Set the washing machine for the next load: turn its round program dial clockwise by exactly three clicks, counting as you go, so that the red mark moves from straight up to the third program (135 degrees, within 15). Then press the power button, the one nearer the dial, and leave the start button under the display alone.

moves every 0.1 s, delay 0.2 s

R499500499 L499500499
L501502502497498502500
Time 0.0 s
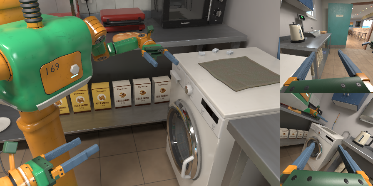C532 R467603352569506572569464438080e384598339 L527587435537508408408489462080e457586471

L504505506493494505500
L506507508490491508500
L506509509489489509500
L506510510488489509500
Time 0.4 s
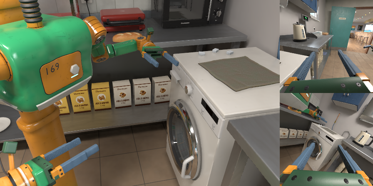C532 R467603351569506572569464438080e384598339 L528588436543503410411481458080e456587470

L507510511488490509500
L507510511488490509500
L507511511488489509500
L506512511487490508500
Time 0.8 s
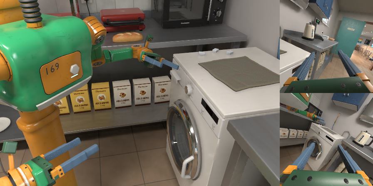C532 R467603351569506572569464438080e384598339 L531593441557494418423461450080e453591466

L506512511487490508500
L506512511487490509500
L506513511487490508500
L506514512487490508500
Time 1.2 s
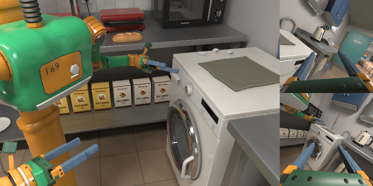C532 R467603351569506572569464438080e384598339 L534598446570486430437442449080e451594462

L506514512487490508500
L505514512487490508500
L504515512487490508500
L504516512487490508500
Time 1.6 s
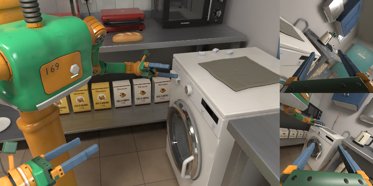C532 R467603351569506572569464438080e384598339 L536604451581482445452425454080e449597457

L505515512486490507500
L504516512486491507500
L504517512486491507500
L504517513486490507500
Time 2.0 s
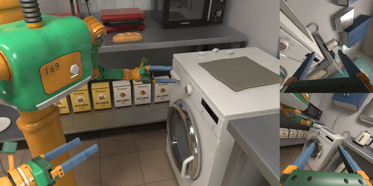C532 R467603351569506572569464438080e384598339 L538611457591482462468412466080e448599453

L503517512486490507500
L502518512486490506500
L502519512486490506500
L502519512485490506500
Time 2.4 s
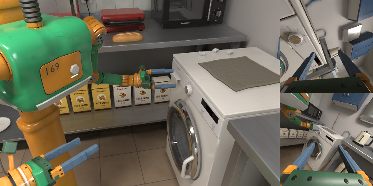C532 R467603351569506572569464438080e384598339 L540618462597485479481403483080e448601448

L502519512485490506500
L501520512486490506500
L501520512486490506500
L500520512485490505500
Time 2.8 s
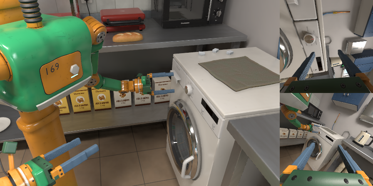C532 R467603351569506572569464438080e384598339 L541627467599490497490401503080e449603444

L500521512485490505500
L500520511486490505500
L499519509487491505500
L499514506491494503500
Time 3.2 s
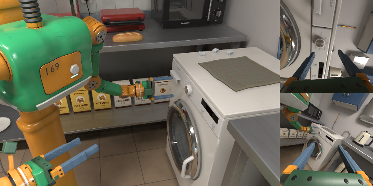C532 R467603351569506572569464438080e384598339 L541636473599499513496403524080e451604441

L499506502496497501500
L499501500499499501500
L500500500
R500500500 L500500500500500500488
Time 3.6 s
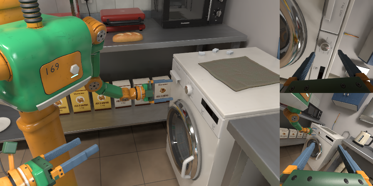C532 R467603351569506572569464438080e384598339 L541640475598504521497406535080e452605439

L507501501
L517502502
L526504504500500501500
L531505505
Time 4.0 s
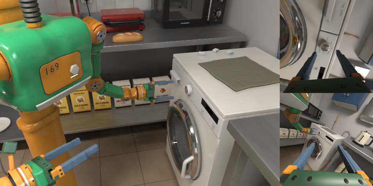C532 R467603351569506572569464438080e384598339 L543641475598504521497406535068e453605439

L530504504
L526503504
L520502503
L514501503
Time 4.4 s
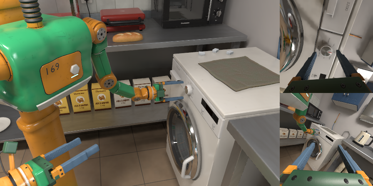C532 R467603351569506572569464438080e384598339 L556642477598505521497406534068e466605442

L508501502
hold
hold
hold
